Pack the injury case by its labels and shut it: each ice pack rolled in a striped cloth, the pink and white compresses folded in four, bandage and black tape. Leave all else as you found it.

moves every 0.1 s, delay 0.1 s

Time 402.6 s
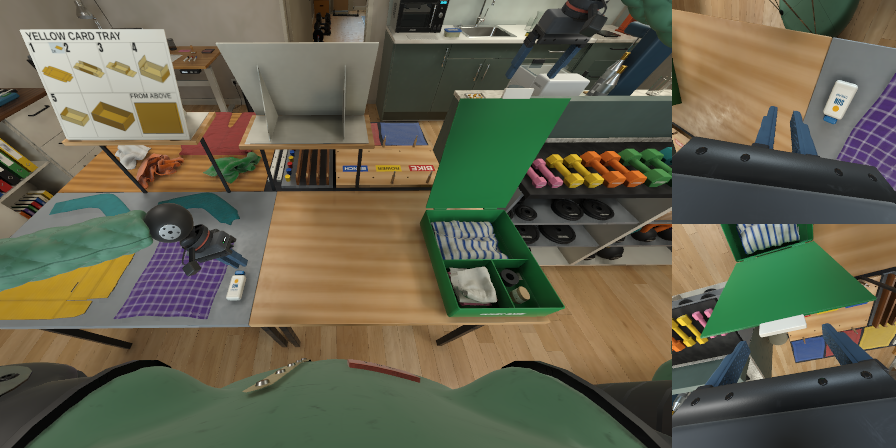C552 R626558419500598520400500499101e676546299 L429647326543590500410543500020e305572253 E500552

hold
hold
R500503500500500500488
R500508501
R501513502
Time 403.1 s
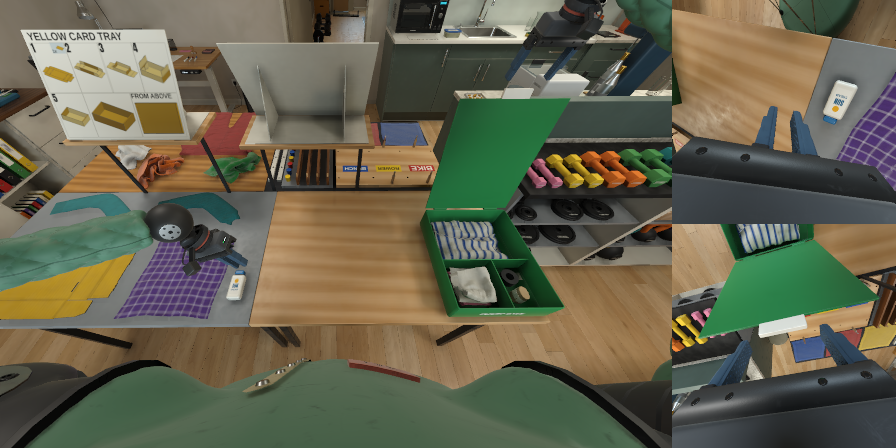C552 R626560420500598520400500499089e676547300 L429647326543590500410543500020e305572253 E500552

R501516502
R502516502
R501514501
R500510500
R500506500
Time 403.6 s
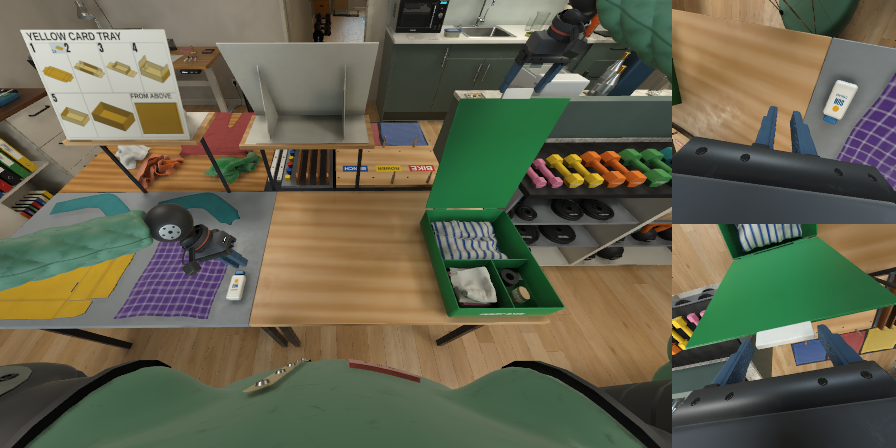C552 R626569421500598520400500499089e677550299 L429647326543590500410543500020e305572253 E500552

hold
hold
hold
R499499498500500500496
hold
R500498499500500500496
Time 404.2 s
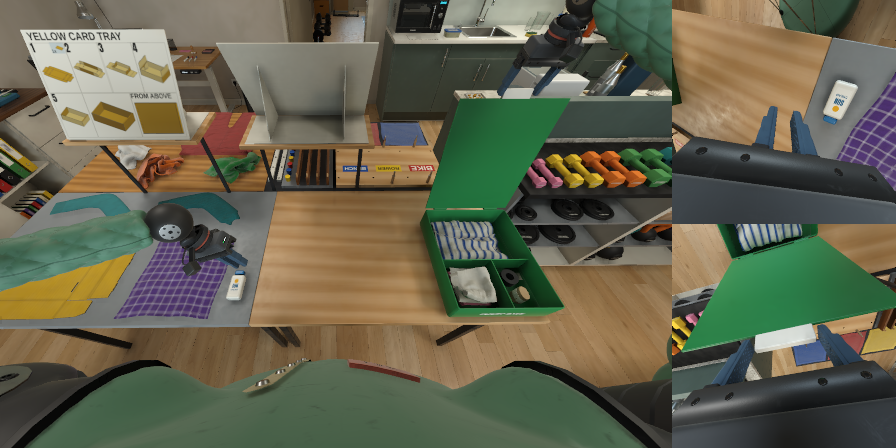C552 R626570421500598520400500499086e677551299 L429647326543590500410543500020e305572253 E500552

R500498499501500500496
hold
R500499498500500500496
R500498499500500500496
hold
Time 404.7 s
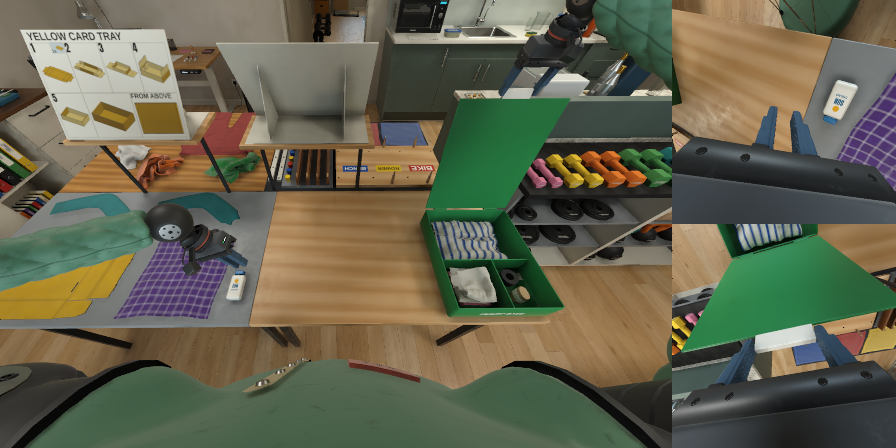C552 R626570422500598521400500499080e677551299 L429647326543590500410543500020e305572253 E500552

R501498499500500500496
hold
R501498499500500500496
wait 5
R500497492
R500495484499500500500
R500494475e505497491
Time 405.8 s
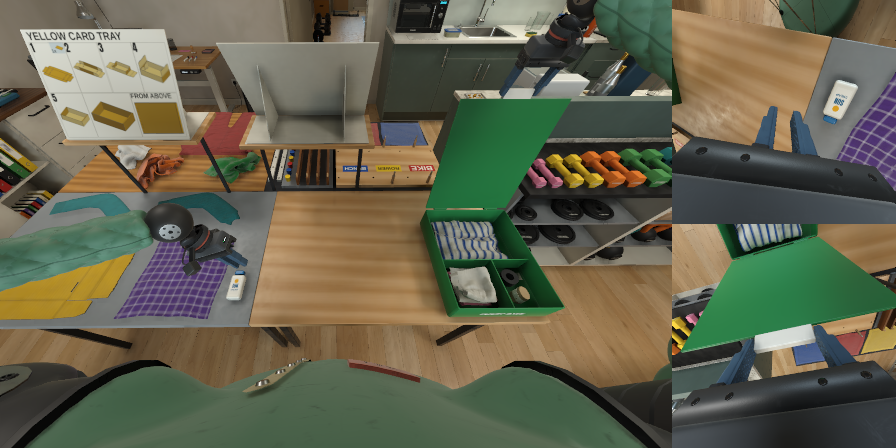C552 R626569420500598521400500499080e677551298 L429647326543590500410543500020e305572253 E500552

R500494469498500500500e507496487
R500495466497500500500
R500496467
R499497468497500500500
R499498468497499500500
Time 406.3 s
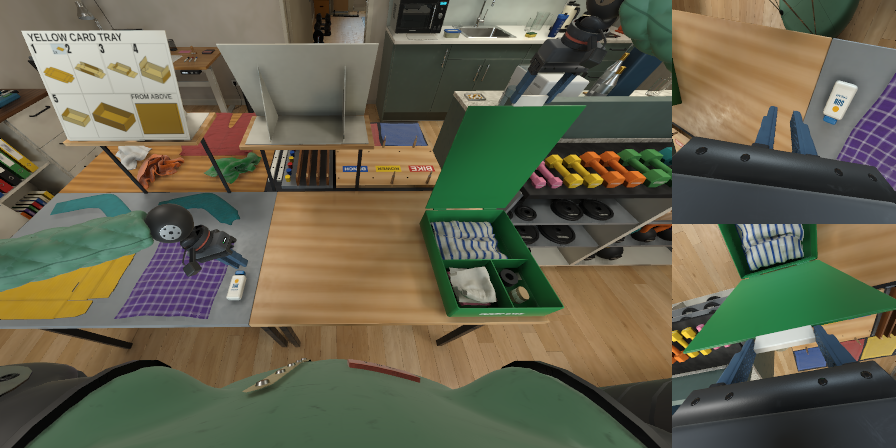C552 R626568405500598518400500499080e682550288 L429648326543590500410543500020e305572253 E500552

R499499467497500500500
R500500467497500500500
R500501467
R500502468498500500500
R499503467497499500500
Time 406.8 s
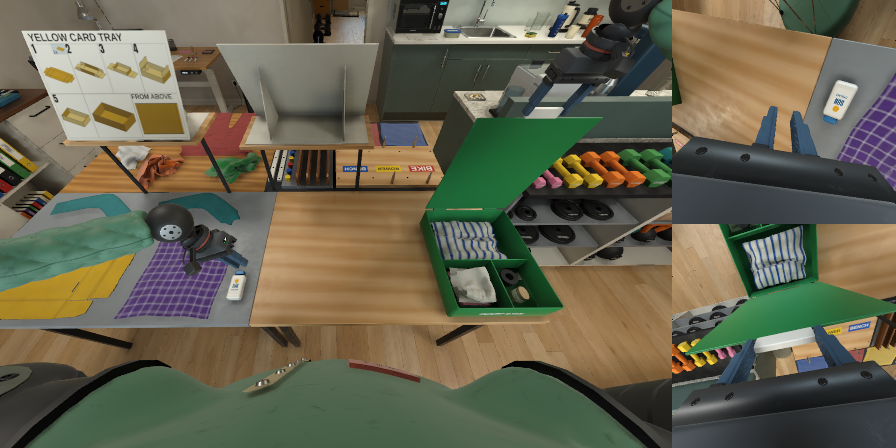C552 R627568388500599515400500499080e687550276 L429648326543590500410543500020e305572253 E500552

R500504468
R499505468497500500500
R500506468
R500507469497500500500
R500508469
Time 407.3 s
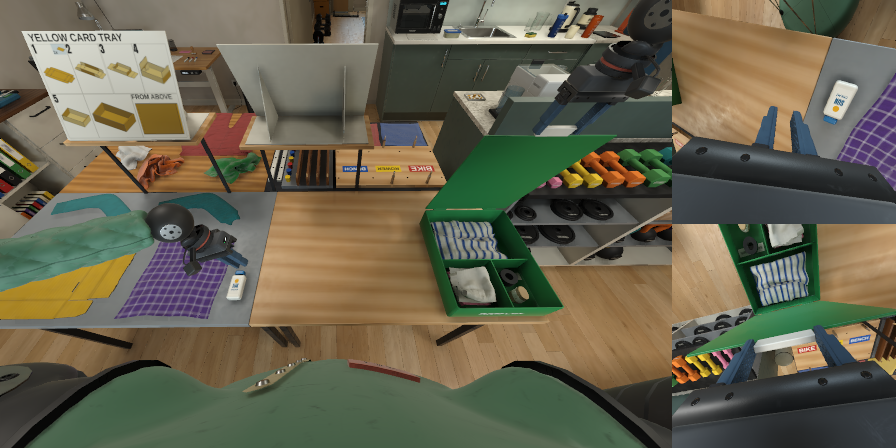C552 R627572372500599511400500499080e690550263 L429648326543590500410543500020e305572254 E500552

R500509469498499500500
R500510470498499500500
R500511471497500500500
R500511471497500500500
R500513471497500500500
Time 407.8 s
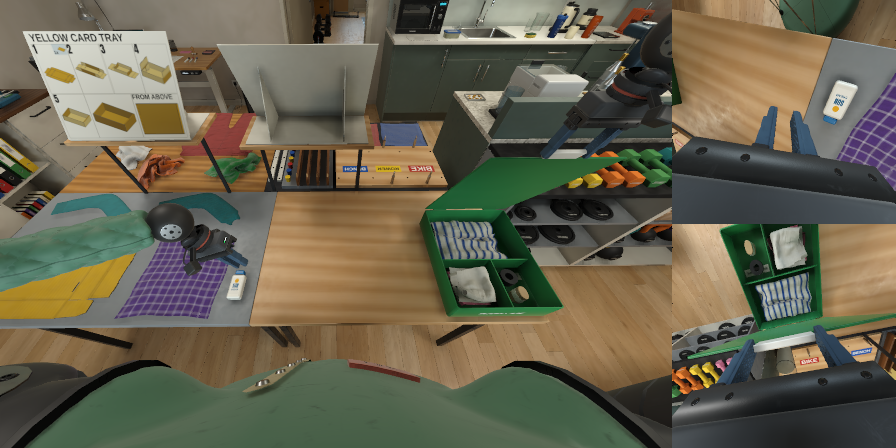C552 R627577357500600507400500499080e693549250 L429648327543590500410543500020e305573254 E500552

R500513472
R500513474498500500500
R500511478497500500500
R500508484
R499505489
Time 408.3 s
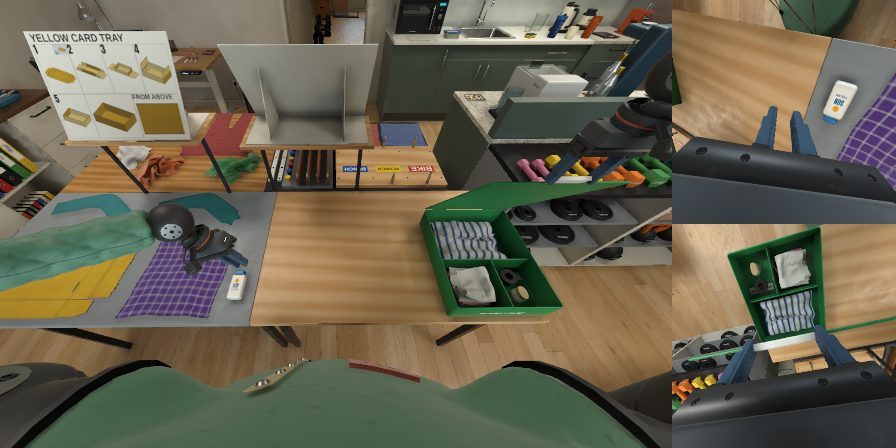C552 R627585344500600503400500499080e694547237 L429648327543590500410543500020e305573254 E500552

R499502494499500500500
hold
hold
R500503493499500500500
R500507487
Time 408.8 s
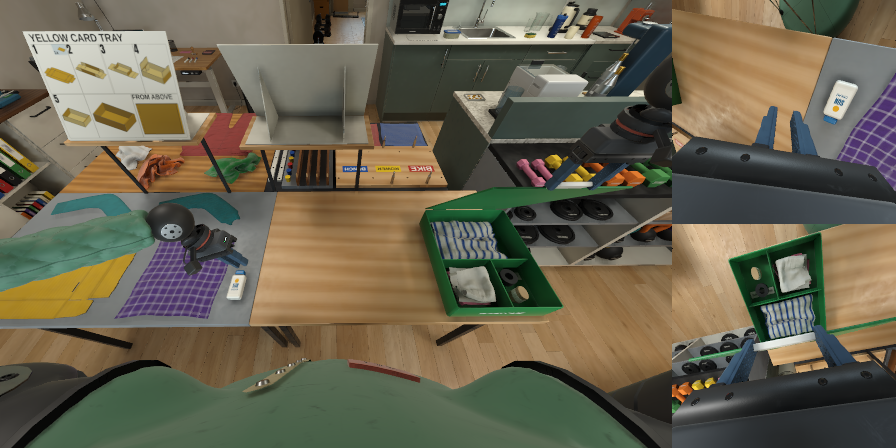C552 R627586342500600503400500499080e694547235 L429648327543590500410543500020e305573254 E500552

R500512480498500500500e501501489
R500516476497500500500e500502487
R500518475496500500500
R500519475496500500500
R500519477497500500500
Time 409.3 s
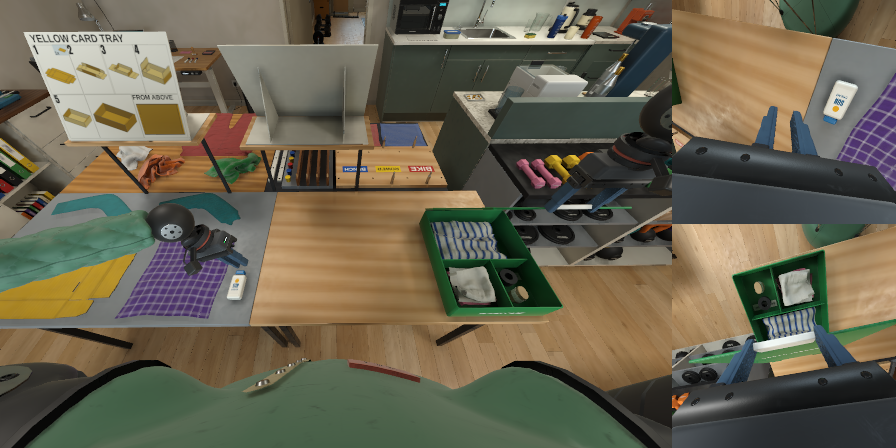C552 R627595331500600498400500499080e693546225 L429648327543590500410543500020e305573254 E500552

R500520477497500500500
R500520478497500500500
R500521479497500500500
R500521480497500500500
R500522480497500500500
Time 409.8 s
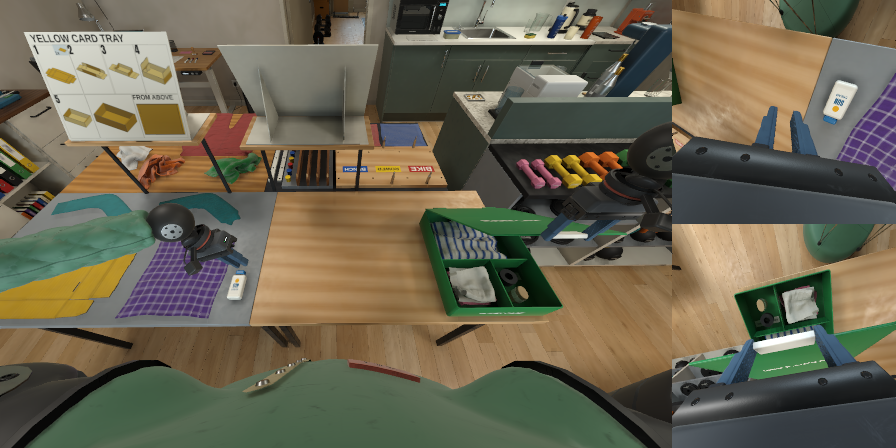C552 R627606321500600494400500499080e693544217 L429648327543590500410543500020e305573255 E500552

R500522481
R500522482498500500500
R500523483
R500524483e499501493
R500524484e499500495
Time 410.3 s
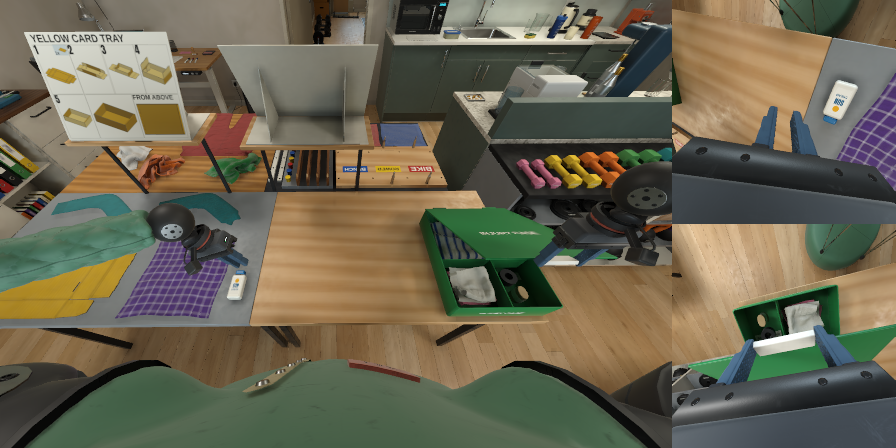C552 R628621311500600491400500499080e691541210 L429648327543590500410543500020e305573255 E500552

R500523485499500500500e499499499
R500524486e500497501
R500526486e500500502
R500526487499500500500
R500526488
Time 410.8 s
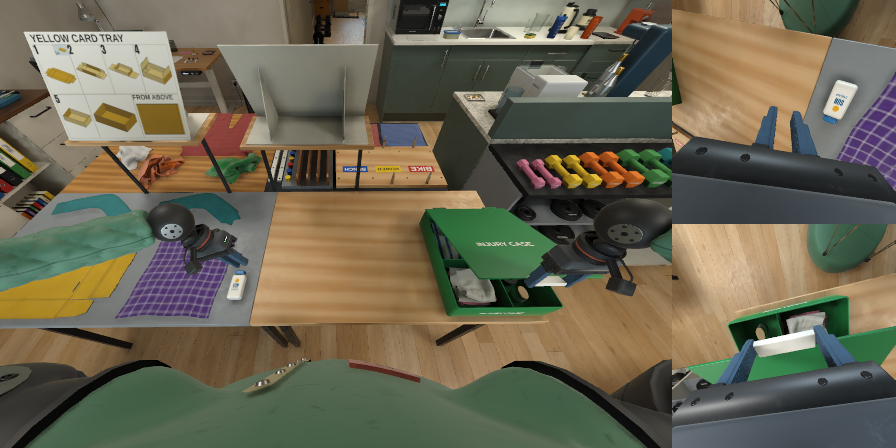C552 R628633305500600491400500499080e691540208 L429648327543590500410543500020e305573255 E500552

R500526489
R500526490
R500527490
R500527491
R500528492500500500500
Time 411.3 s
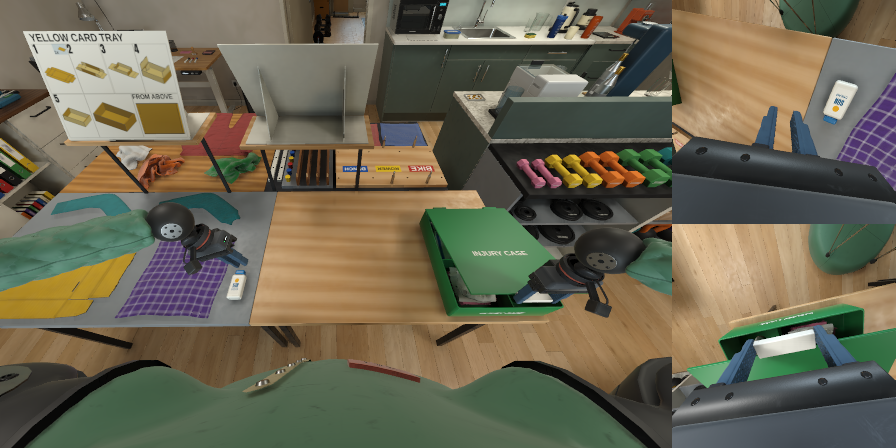C552 R628648300500600491400500499080e691540210 L429647327543590500410543500020e305573255 E500552

R500527493e503508512
R500524494500500500500
R500520495
R500516496500500500500
R500511497
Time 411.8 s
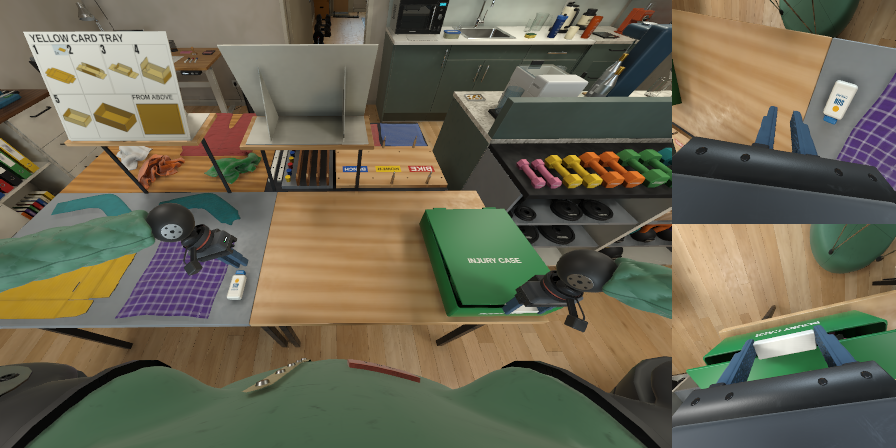C552 R628662298500600493400500499080e692542215 L429648327543590500410543500020e305573254 E500552

R500505497
hold
hold
hold
R500501498
R500504498
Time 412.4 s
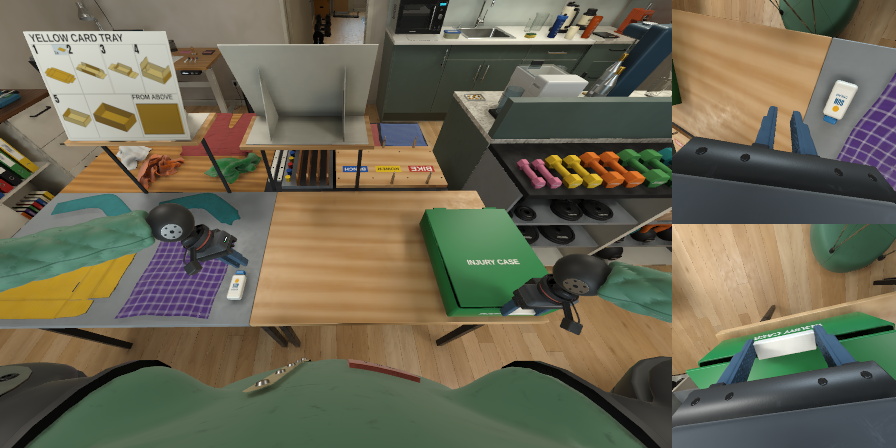C552 R628665298500600493400500499080e692543216 L429648327543590500410543500020e305573254 E500552

R500507497
R500509497
R500510497
R500510497499500500500
R500508497
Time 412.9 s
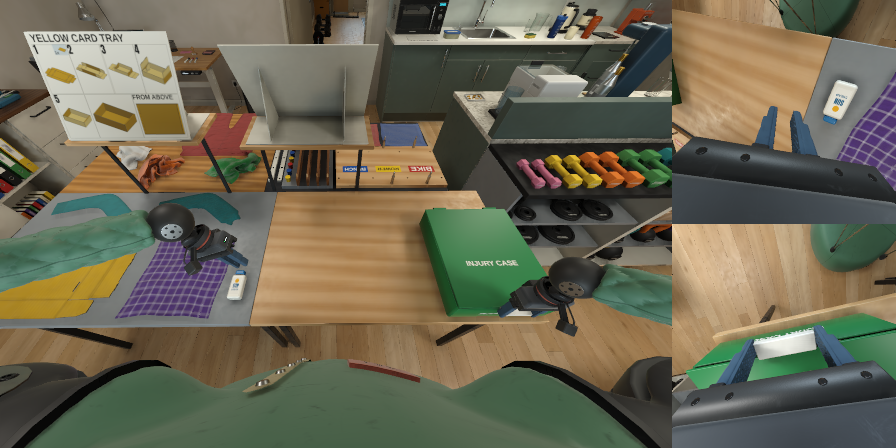C552 R628668298500600494400500499080e693544219 L429648327543590500410543500020e305573254 E500552

R500506498
hold
hold
R500504498
hold
R500504498500500500522
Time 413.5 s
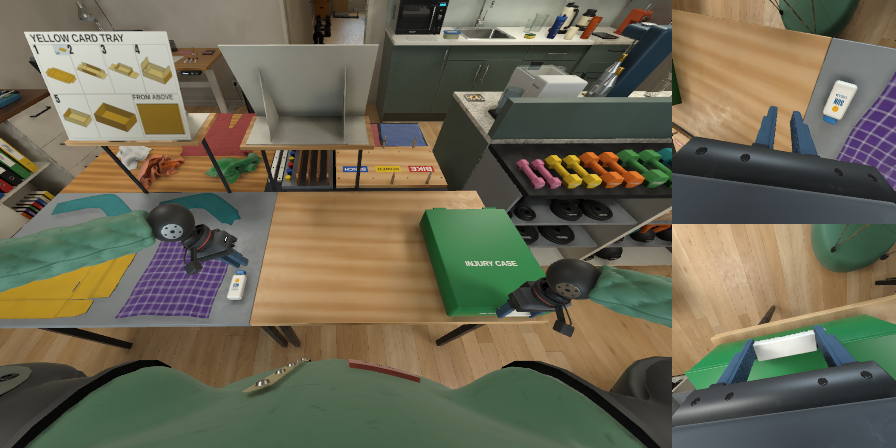C552 R628670298500600493400500499080e693545220 L429648327543590500410543500020e305573255 E500552

R500502498
R500501498
R499496500
R499495499
hold
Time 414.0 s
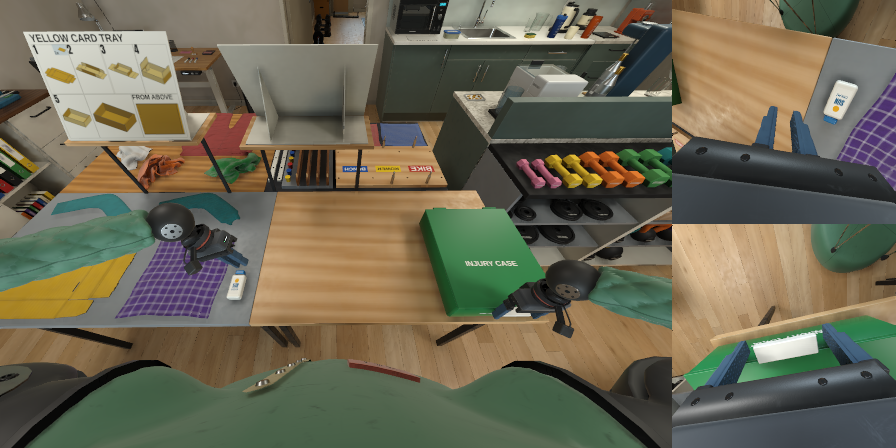C552 R628670297500600493400500499102e693544220 L429648327543590500410543500020e305573255 E500552

hold
hold
hold
hold
R500491499500500500508
R500483498
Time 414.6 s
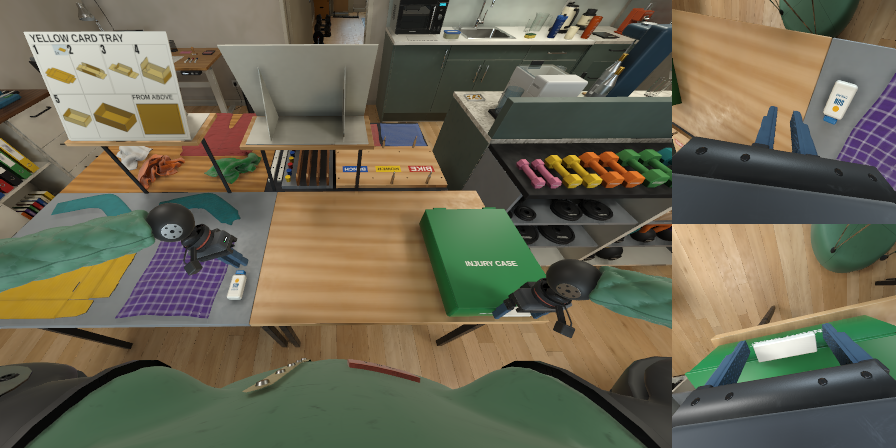C552 R628670297500600493400500499102e693544220 L429648327543590500410543500020e305573255 E500552

R500474498
R499469498e497495483
R501466499500500502500e496494478
R504468500500500505500e495493477
R509469502500500506500
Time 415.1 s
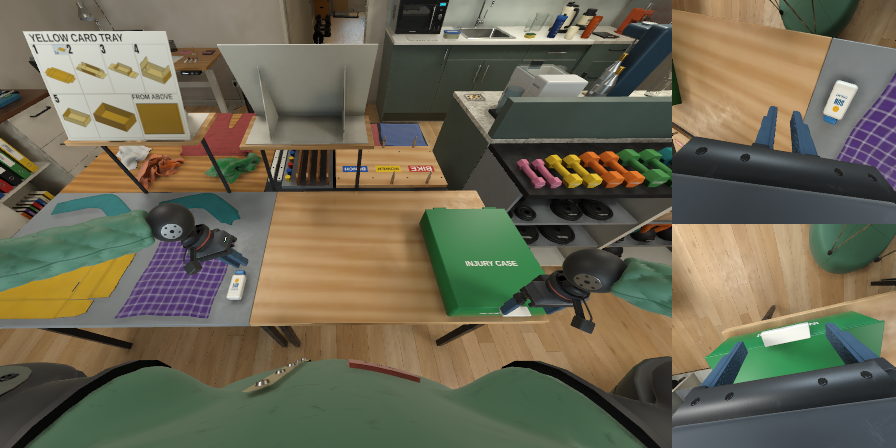C552 R628657297499600493400499499110e691540211 L429648327543590500410543500020e305573255 E500552

R514472503500501506500
R518474504500501506500
R520477505500500506500
R521480505500500505500
R519484504500501504500e497501490
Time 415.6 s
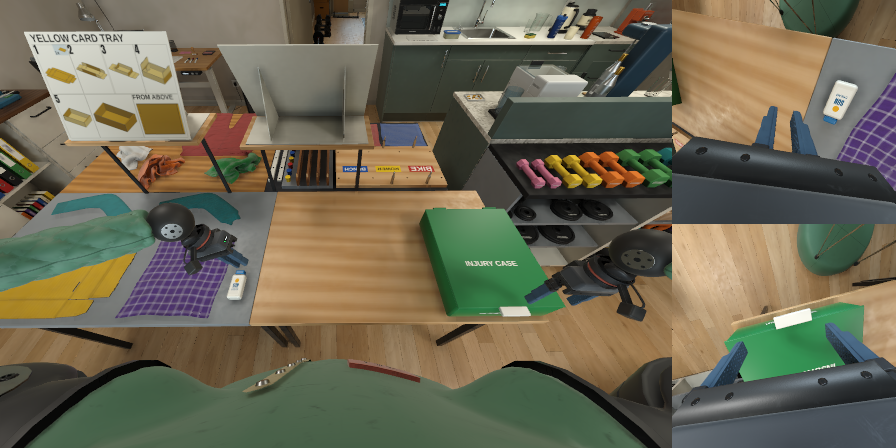C552 R636643299488599493401488499110e688535198 L429648327543590500410543500020e305573255 E500552

R514488503500501503500
R510492502500500502500
R505495501
hold
hold
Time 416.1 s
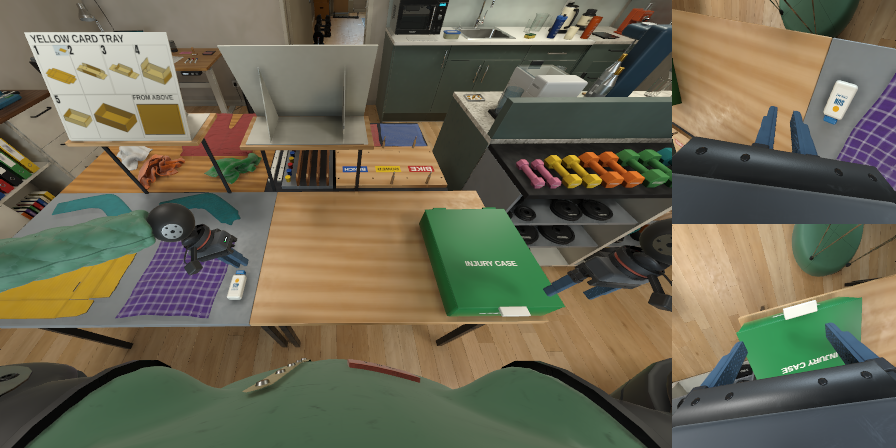C552 R643638301483598493402483500110e687535194 L429648327543590500410543500020e305573255 E500552

hold
L499499499500500500540
L499499499500500500540
L499499499500500500540
L499499499500500500540
L499499499500500500540
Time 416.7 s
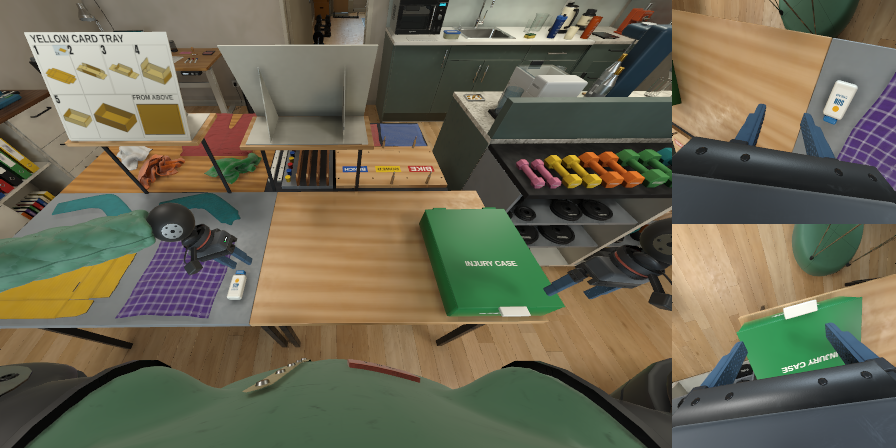C552 R643638302483598493401483500110e687535194 L429648327543590500410543500059e305573255 E500552

L500499499500500500540
L500499499500500500521
hold
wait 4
L497500499
hold
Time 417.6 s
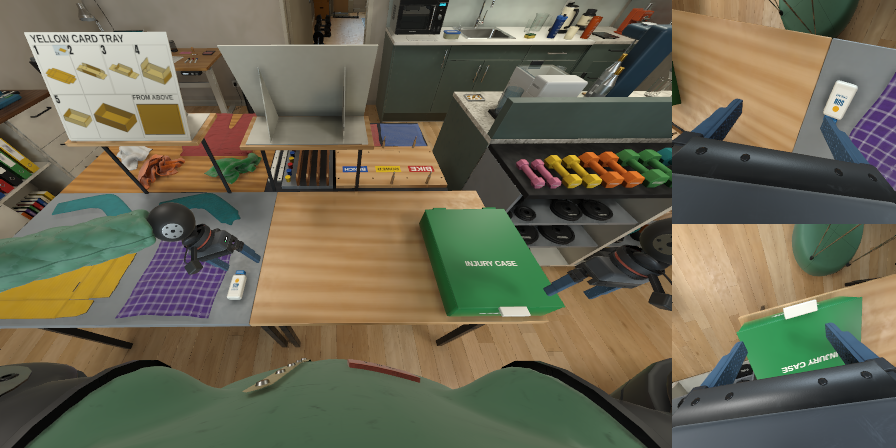C552 R643638302483598493401483500110e687535194 L429648327543590500410543500110e305573255 E500552

hold
hold
hold
hold
hold
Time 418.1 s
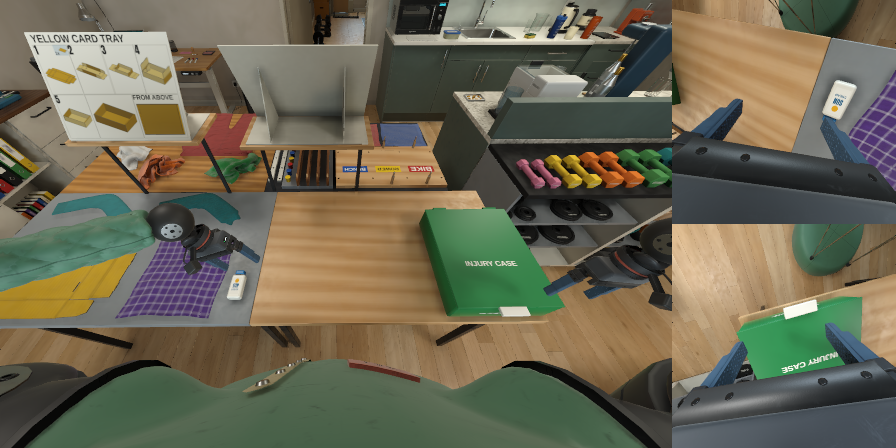C552 R643638302483598493401483500110e687535194 L428648327543590500410543500110e305573255 E500552

hold
hold
hold
hold
